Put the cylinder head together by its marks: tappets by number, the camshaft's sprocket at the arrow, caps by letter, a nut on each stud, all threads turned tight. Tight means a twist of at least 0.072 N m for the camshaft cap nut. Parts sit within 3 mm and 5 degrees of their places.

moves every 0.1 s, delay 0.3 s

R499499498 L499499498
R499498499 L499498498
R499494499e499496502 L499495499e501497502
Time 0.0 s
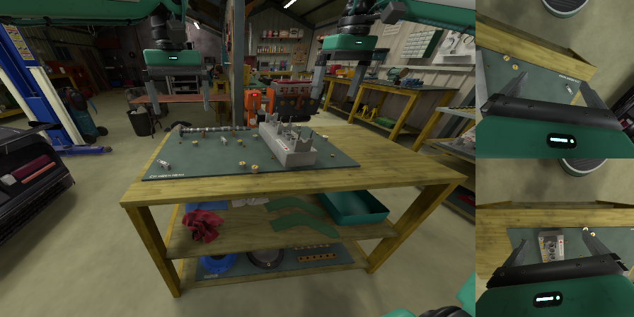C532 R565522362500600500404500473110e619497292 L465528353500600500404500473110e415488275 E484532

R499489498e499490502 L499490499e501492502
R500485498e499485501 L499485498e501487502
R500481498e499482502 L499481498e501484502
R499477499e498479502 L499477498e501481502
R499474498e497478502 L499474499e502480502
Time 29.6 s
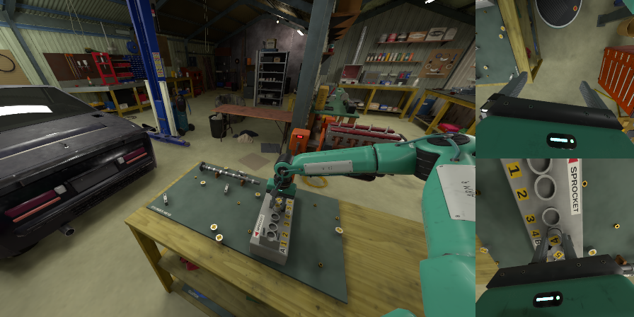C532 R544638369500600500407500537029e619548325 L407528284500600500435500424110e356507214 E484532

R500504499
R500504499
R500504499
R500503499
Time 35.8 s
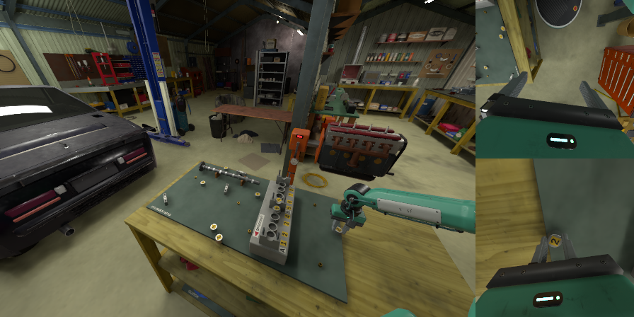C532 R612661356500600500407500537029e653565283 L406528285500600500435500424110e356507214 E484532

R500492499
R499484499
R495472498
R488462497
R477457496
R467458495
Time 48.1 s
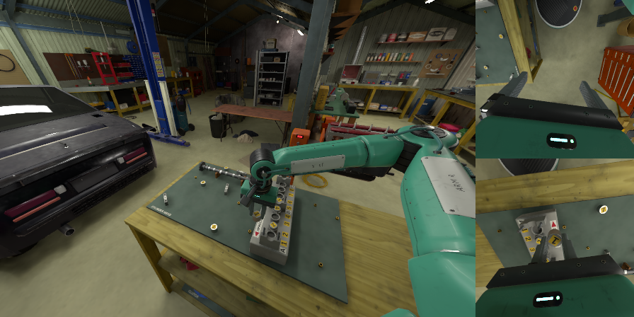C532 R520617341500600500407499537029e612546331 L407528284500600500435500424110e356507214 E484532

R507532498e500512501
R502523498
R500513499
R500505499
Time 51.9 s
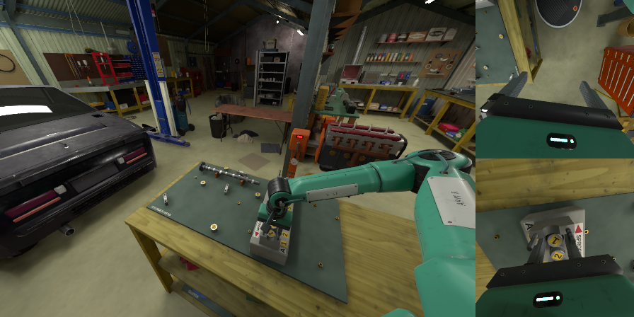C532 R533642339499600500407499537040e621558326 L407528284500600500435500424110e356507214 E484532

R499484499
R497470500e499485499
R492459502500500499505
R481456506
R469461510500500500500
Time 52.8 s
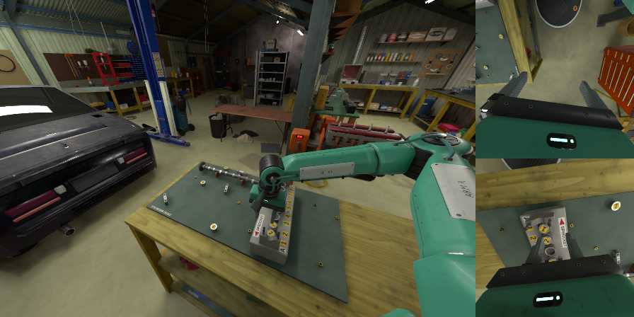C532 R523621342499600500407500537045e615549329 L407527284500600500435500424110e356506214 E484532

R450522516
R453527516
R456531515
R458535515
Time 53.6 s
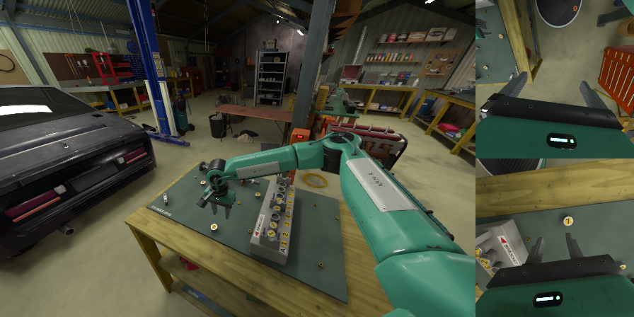C532 R482637356500600499407500537045e573555346 L407528284500600500435500424110e357507214 E484532

R497524502e489512500 Le500500502
R500513500
R502505500
R502505499
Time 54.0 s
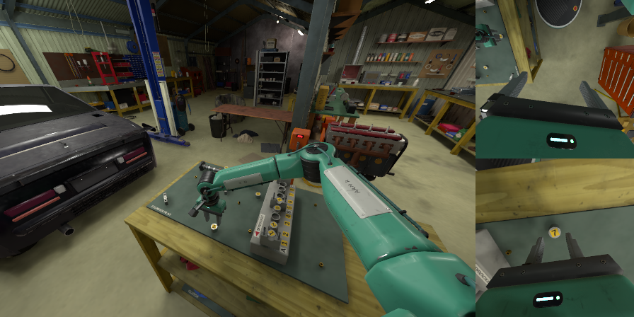C532 R474651359500600500407500537045e561564347 L407527284500600500435500424110e357506214 E484532

hold
hold
hold
hold
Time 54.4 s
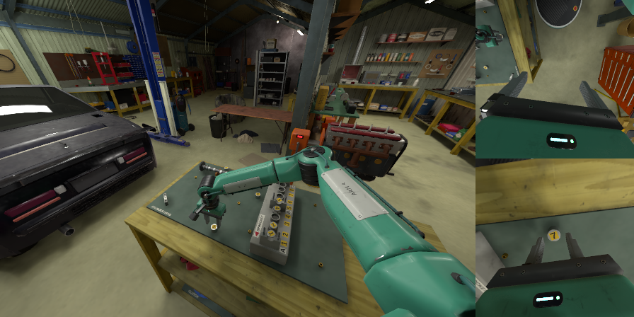C532 R474656360500600500407500537045e560567347 L407528284500600500435500424110e357507214 E484532

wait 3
R502499500
hold
R502499499
hold
hold
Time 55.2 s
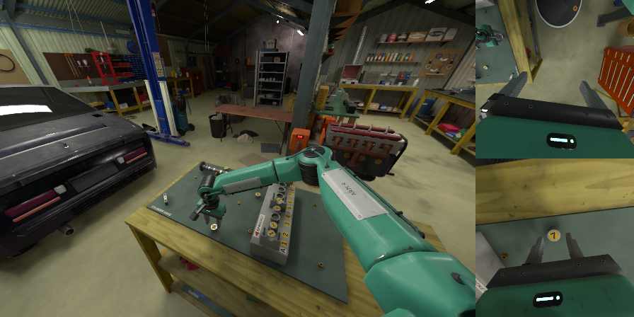C532 R474656360500600500407500537045e560567347 L407528284500600500435500424110e357507214 E484532

R502502499
R502506499
R502510499
R501511498
R501509498
R501506499
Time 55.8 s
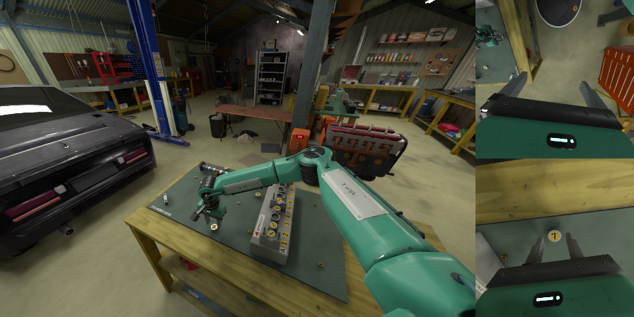C532 R475657360500600500407500537045e561568347 L407528284500600500435500424110e357507214 E484532

hold
hold
R501499499500500500460
R501499499500500500460
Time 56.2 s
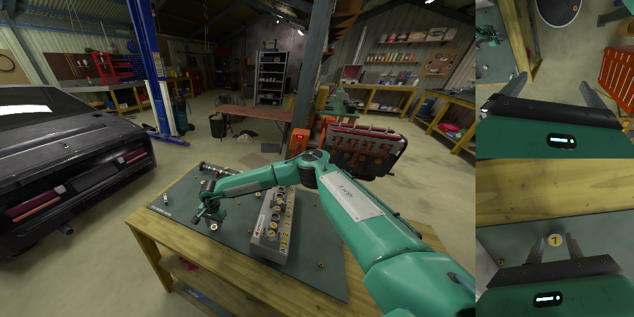C532 R475661359500600500407500537045e560570347 L407528284500600500435500424110e357507214 E484532

R501499499500500500465
hold
hold
hold
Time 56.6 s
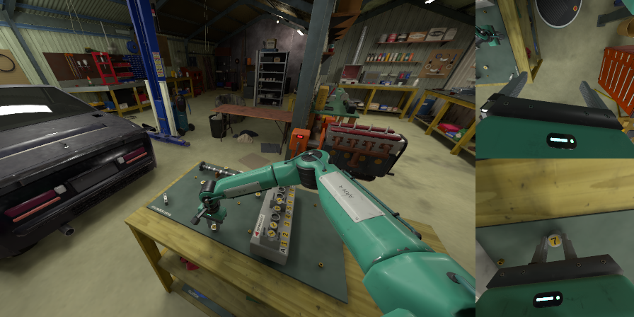C532 R475662359500600500407500537029e560570347 L407528284500600500435500424110e357507214 E484532

R501493500
R502484500
R507471502
R515461506
R526457512
R535459516
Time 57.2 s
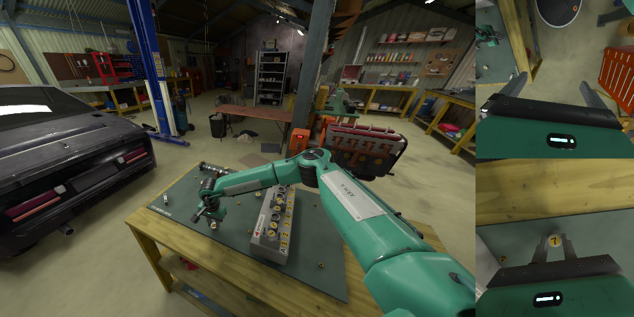C532 R475658359500600500407500537029e560569347 L407528284500600500435500424110e357507214 E484532

R542464520
R545470521e537483493
R548475524e538485491
R548478524
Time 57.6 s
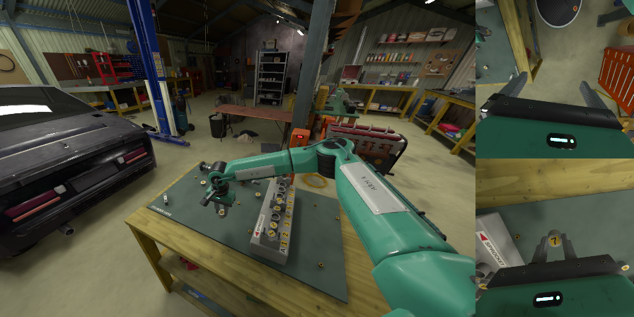C532 R486641365500600500407500537029e571560346 L407528284500600500435500424110e357507214 E484532

R549482524
R550484524
R551487525
R551489525
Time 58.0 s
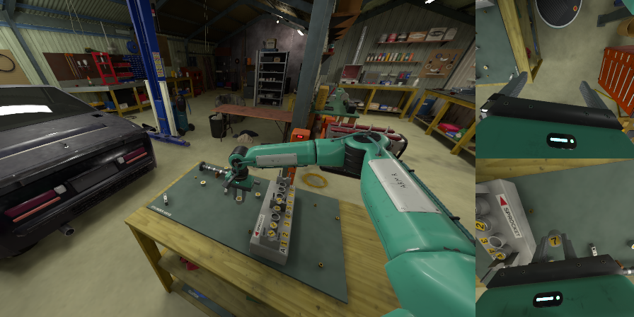C532 R503632374499600500407500537029e588554342 L407528284500600500435500424110e357507214 E484532

R551491525e525498488
R552493525e523497488
R551496525
R551500525
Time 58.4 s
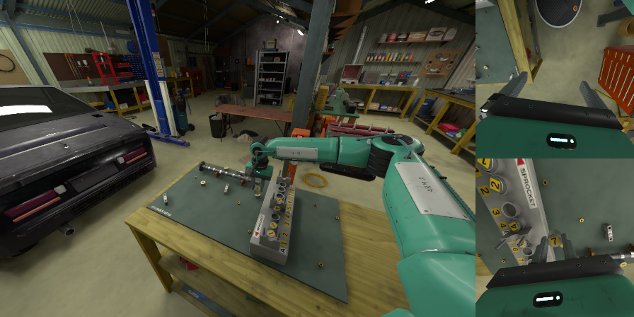C532 R526626386499600500407500537029e602553337 L407528284500600500435500424110e356507214 E484532

R548505523
R541510520
R529516514
R516519507
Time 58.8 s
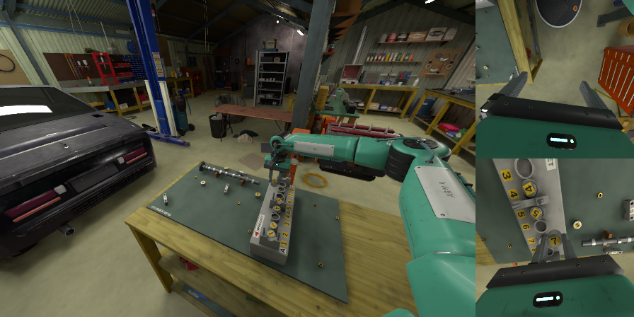C532 R547626397499600500407500537029e611553332 L407528284500600500435500424110e356507214 E484532

R506517502
R501510500
R500505499
hold
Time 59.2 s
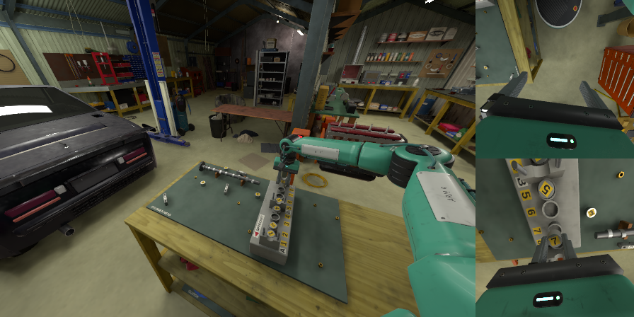C532 R557632402500600500407500537029e614557330 L407528284500600500435500424110e356507214 E484532

R500500499
R500499499
hold
hold
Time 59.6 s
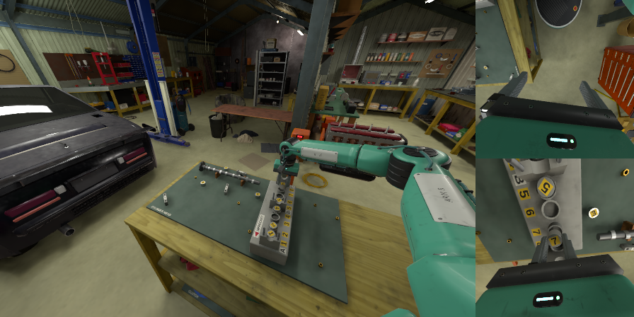C532 R558635402500600500407500537029e614559330 L407528284500600500435500424110e356507214 E484532

hold
hold
hold
R499499498
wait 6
R500499499
R500501499
R499503499
R499504499
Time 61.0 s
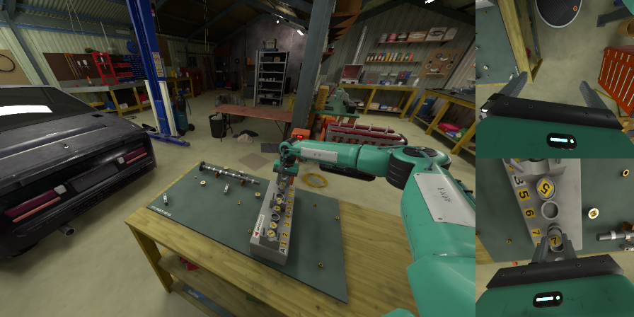C532 R558635402500600500407500537029e614559330 L407528284500600500435500424110e356507214 E484532

R500504499
R500504499
R500504498
R500504498
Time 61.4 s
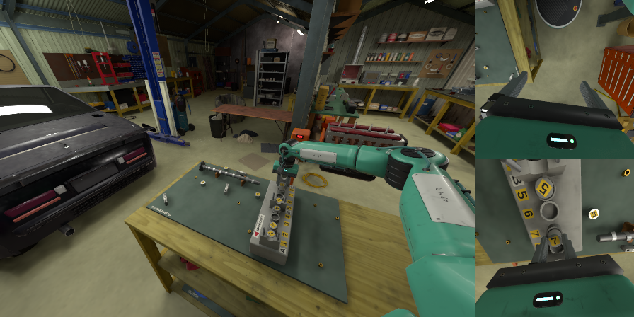C532 R557637402500600500407500537029e614559331 L407528284500600500435500424110e356507214 E484532

R500505499
R500505499
R500504499
R500503499
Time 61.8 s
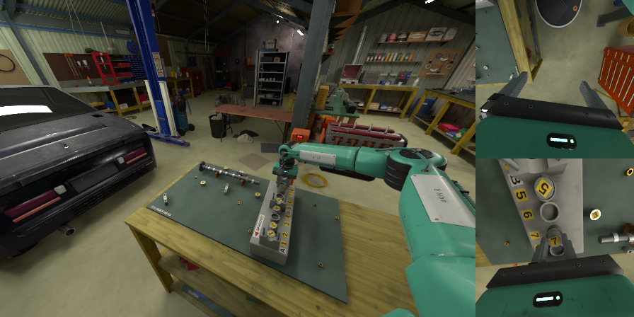C532 R557639402500600500407500537029e614560331 L407528284500600500435500424110e356507214 E484532

hold
hold
R500499499
hold
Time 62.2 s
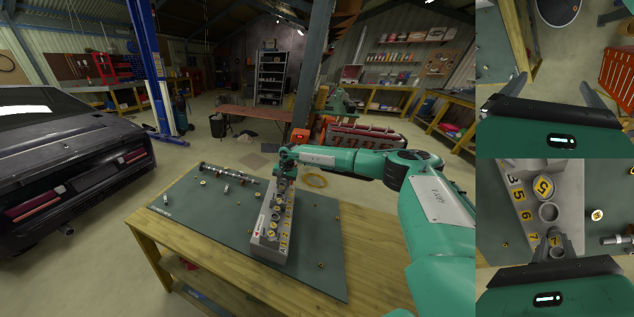C532 R557641402500600500407500537029e613561331 L407528284500600499435500424110e356507214 E484532

hold
R500499499500500500511
Re496496502
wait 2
R500495498
R500490498
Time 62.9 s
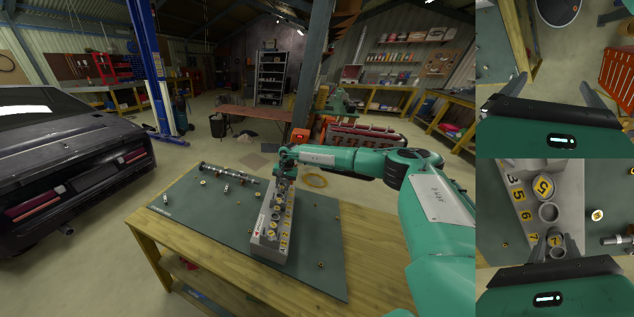C532 R557641402500600500407500537040e613560331 L407527284500600499435500424110e356506214 E484532

R497484500500503500500
R491481502500509500500
R484482504500515500500
R478488505500518500500
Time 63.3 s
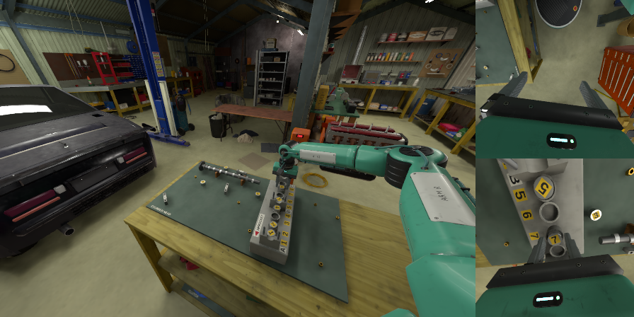C532 R557638402500600500407500537040e613558331 L407527284500600500435500424110e357506214 E484532

R475495507501518500506
R473501507501519500500
R473506507500519500500
R473510507500519500500
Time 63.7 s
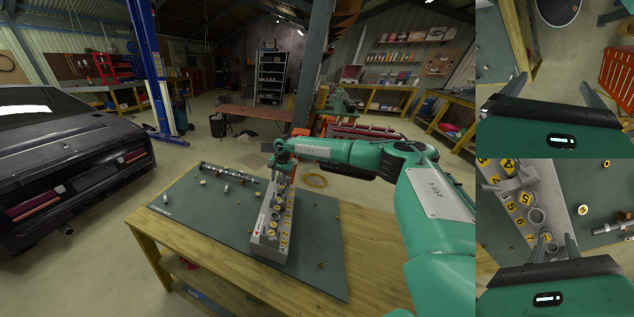C532 R550632404500600500417500556040e609556333 L407527284500600500435500424110e357506214 E484532

R474514507500519500500
R476518506500519500500
R480522505501519500500
R483525504501519500500
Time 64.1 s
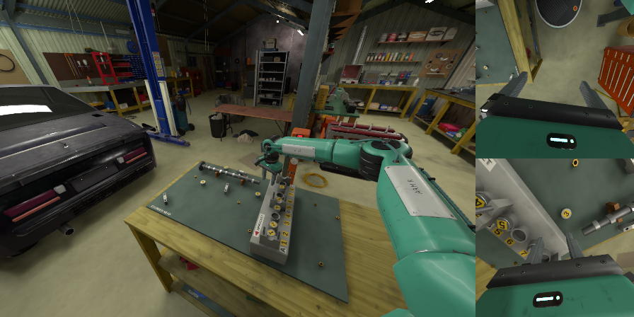C532 R539636408500600500436500577046e599557338 L407527284500600500435500424110e357506214 E484532

R488527503501517500500
R493528502500513500500
R497523501500508500500
R499515499
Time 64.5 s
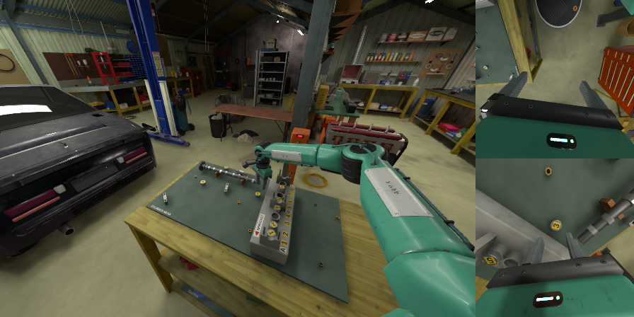C532 R530645410501600500459500591046e590562342 L407527284500600500435500424110e357506214 E484532

R500508499
R501504499
hold
hold
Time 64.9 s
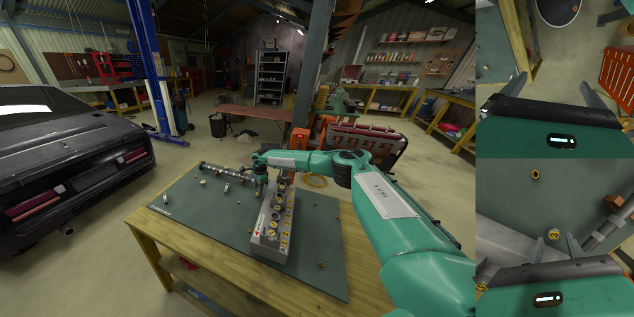C532 R529654410501600500469500595046e586567343 L407527284500600500435500424110e357506213 E484532

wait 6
R501499499
hold
hold
R501505499 Le498496501
R501511498500500501500
R501513498
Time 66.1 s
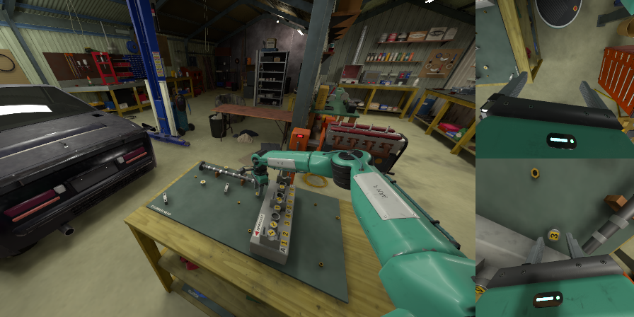C532 R529655411501600500468500595046e585568343 L407527284500600500435500424110e357506214 E484532

R501512498
R500505499
hold
hold
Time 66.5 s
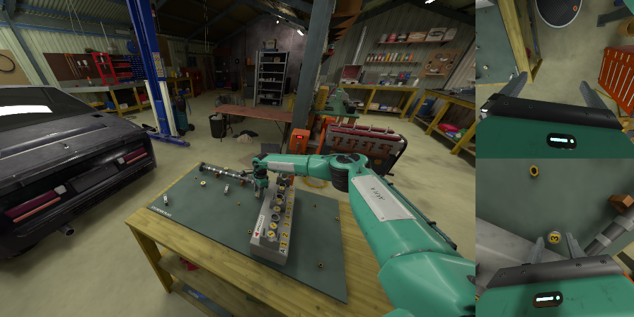C532 R529661410500600500468500595046e585571343 L407529284500600500436500424110e356507214 E484532

R501499499501500500460
R501499499500500500460
R501499499500500500469
hold
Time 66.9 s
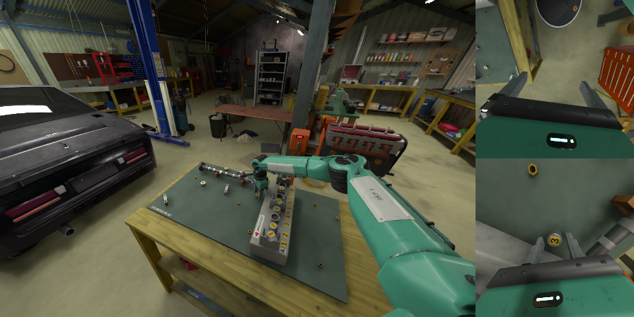C532 R529662410500600500468500595046e584572343 L407528284500600500435500424110e356507213 E484532

hold
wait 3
R500493499
R500486499
R501473498500498500500
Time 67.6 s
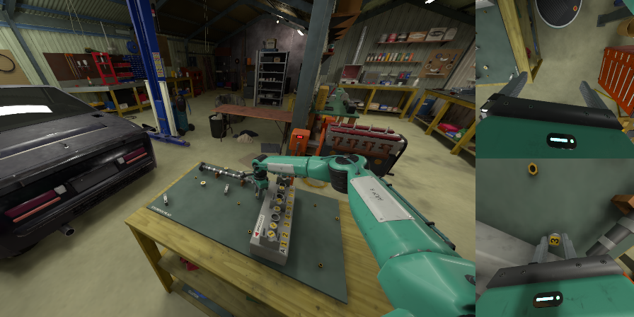C532 R529662410500600500468500595029e585572343 L407528284500600500435500424110e356507213 E484532

R502462496500495500500
R502453493500491500500
R502449488500488500500
R504449483500486500500
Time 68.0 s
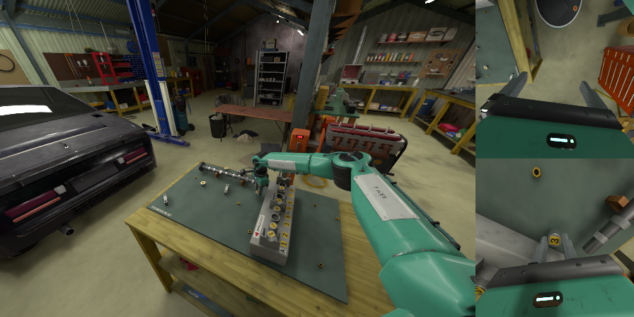C532 R529655410500600500466500594029e586569343 L407528284500600499435500424110e356507213 E484532

R506450478500485500500
R507454471499484500500e524475488
R508459465499484500500
R509467459499484500500
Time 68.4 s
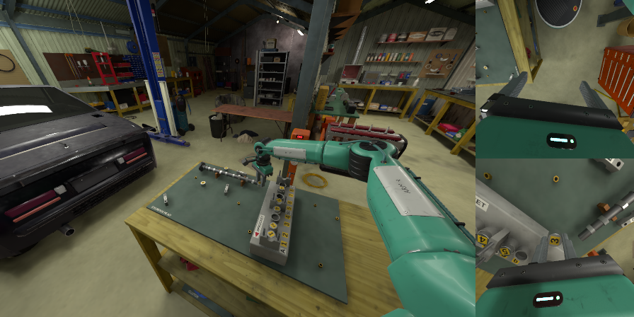C532 R530637406500600501453499588029e594559341 L407528284500600499435500424110e356507213 E484532

R511474454499484499500
R512484451500483499500
R512493448500482500500
R512506449499482500500e527502482
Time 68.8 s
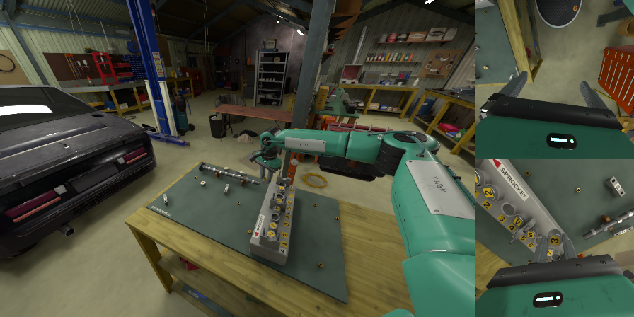C532 R533620393500600501434499575029e606550334 L407528284500600499435500424110e356507213 E484532

R511517452499482500500e523505484
R509528462499483500500
R506534472499486500500
R503534484499491500500
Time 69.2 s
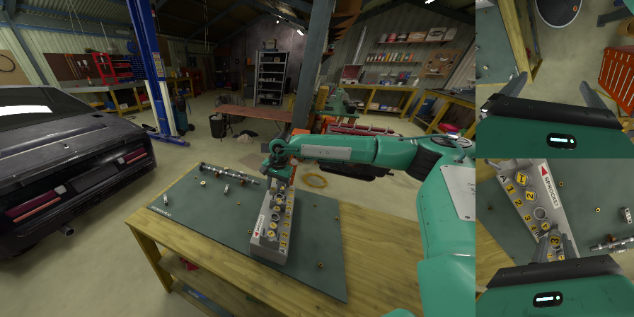C532 R538617372500600501417499556029e618549326 L407528284500600499435500424110e356507214 E484532

R502529492500495500500
R501519497
R500511498
R500505499
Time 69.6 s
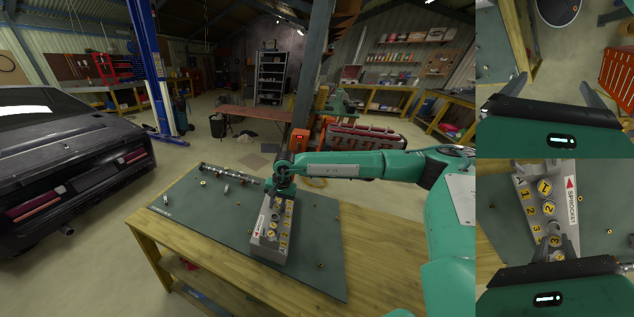C532 R540630360500600500408500538029e623554323 L407528284500600499435500424110e356507214 E484532

hold
hold
R500499499
hold
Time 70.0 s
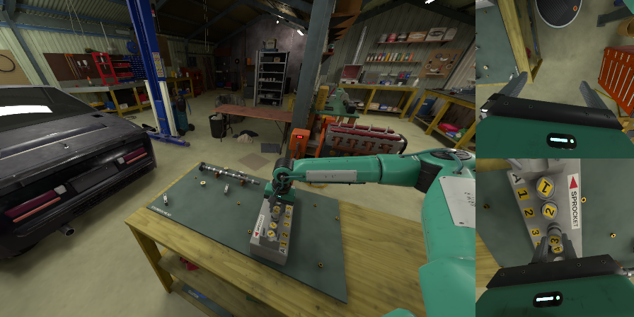C532 R541636360500600500407500537029e623557324 L407528284500600500435500424110e356507214 E484532

hold
R500499499
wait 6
R500500499
R500502499
R501503498
R501503498
R501504498
R500504499
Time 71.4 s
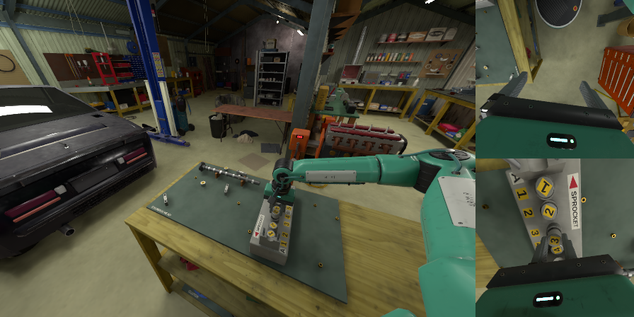C532 R541637360500600500407500537029e623557324 L407528284500600500435500424110e356507214 E484532

R500504499
R500504499
R500504499
R500504499
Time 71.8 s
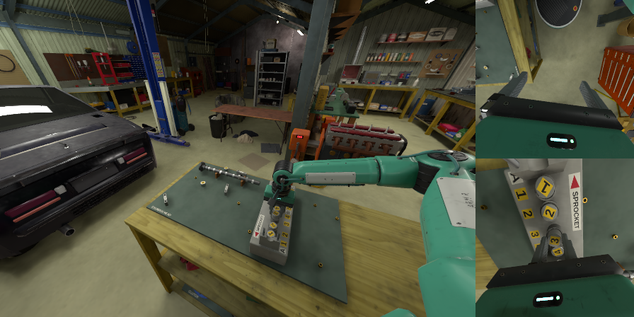C532 R541639360500600500407500537029e623558324 L407528284500600500435500424110e356507214 E484532

R501504499
R501503499
R500502499
hold
